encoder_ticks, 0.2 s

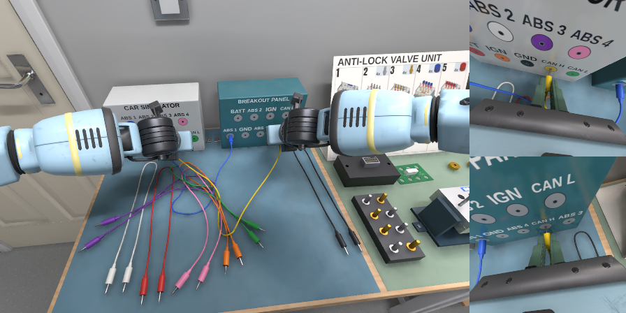R joints 123 21 -123 80 -127 41 80, 708 -132 64, 67 7 -74, 10 -99 0, 11. L joints 111 30 -103 89 -139 62 84, 674 170 64, 67 7 -74, 11 -99 0, 11. Torso joints 408. Base. Head 0 46. Camera 193 0 515, 70 0 -72, 0 -100 0
3449,2286,645,2954,608,2515,2962,11,3312,2395,875,3065,472,2759,2999,11,408,0,0,2048,2048,2569

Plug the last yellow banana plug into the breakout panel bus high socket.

3446,2281,646,2939,616,2510,2951,0,3311,2391,877,3052,474,2752,2991,0,408,0,0,2048,2048,2569
